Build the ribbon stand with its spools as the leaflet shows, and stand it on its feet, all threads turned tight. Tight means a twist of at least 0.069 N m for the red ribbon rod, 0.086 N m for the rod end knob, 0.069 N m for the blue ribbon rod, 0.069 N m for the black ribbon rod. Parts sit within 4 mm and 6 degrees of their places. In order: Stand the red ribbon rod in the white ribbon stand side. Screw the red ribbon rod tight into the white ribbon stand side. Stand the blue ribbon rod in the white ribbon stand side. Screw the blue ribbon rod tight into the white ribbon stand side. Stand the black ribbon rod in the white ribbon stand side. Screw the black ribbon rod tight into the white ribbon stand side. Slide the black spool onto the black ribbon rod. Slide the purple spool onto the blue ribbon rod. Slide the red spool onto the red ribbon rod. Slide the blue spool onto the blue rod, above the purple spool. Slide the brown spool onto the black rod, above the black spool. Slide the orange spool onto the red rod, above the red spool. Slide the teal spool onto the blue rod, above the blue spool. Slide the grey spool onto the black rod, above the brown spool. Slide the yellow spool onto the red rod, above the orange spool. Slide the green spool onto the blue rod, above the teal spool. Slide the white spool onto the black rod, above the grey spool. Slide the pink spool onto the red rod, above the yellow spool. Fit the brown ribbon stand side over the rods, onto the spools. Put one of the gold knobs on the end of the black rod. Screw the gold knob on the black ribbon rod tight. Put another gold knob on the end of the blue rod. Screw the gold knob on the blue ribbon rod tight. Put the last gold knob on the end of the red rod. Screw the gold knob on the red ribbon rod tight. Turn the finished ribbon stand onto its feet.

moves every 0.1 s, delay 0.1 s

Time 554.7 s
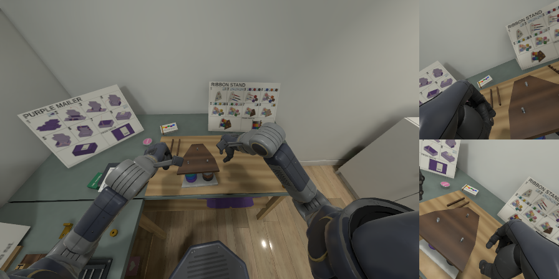C548 R516613329480598496473498596013t515527624i515567625m507543574r490540566l479539560e584618282 L465614325518595527521523405000t521456580i517452624m506456575r490460566l477462559e409621253

hold
hold
Rt500496501i500506501m499501504
Rt500484503i501517503m498505523
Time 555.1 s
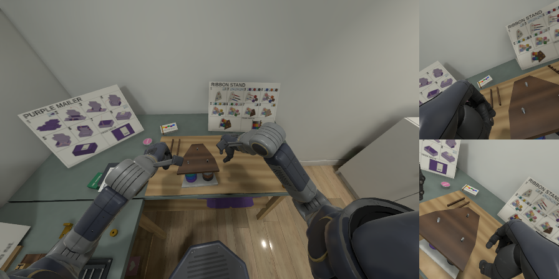C548 R516613329480598496473498596013t515527624i515567625m507543574r490540566l479539560e584618282 L465614325518595527521523405000t521456580i517452624m506456575r490460566l477462559e409621253

Rt501475502i504528501m498527543
Rt501467498i505526499m500548544
Rt501475497i506520497m501556528
Rt500485497i505513497
